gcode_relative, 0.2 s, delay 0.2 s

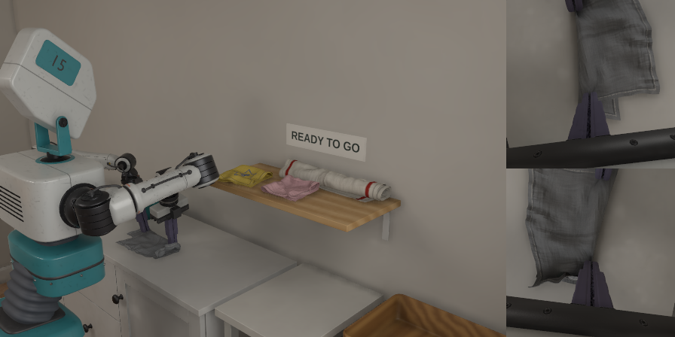R 471 43 66, 15 16 -98, 99 -2 15, 2. L 472 215 66, 13 -15 -98, -99 2 -14, 2. Base. Camera -529 -1360 839, 68 68 -29, 71 -71 -1

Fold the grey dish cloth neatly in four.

T1 G91 G1 X3.1 Y0.5 Z2.8 A-0.1 B-0.4 C0.0 S3.4
T2 G91 G1 X3.2 Y0.7 Z2.8 A0.1 B-1.1 C0.0 S4.8
